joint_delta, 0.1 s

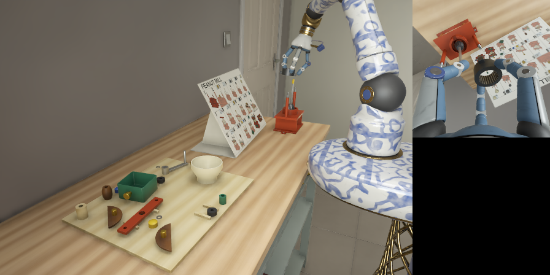R joints 44 28 -17 78 27 79 -105, 405 -372 278, 25 19 -95, 74 60 31, 55, tips 0 -34 147, 32 17 147, -32 17 147. Torso joints 582. Base. Camera 78 971 475, 46 -81 -35, -87 -49 -2

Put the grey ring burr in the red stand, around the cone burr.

R546550498429517527481485t500501500i468495488m532496489
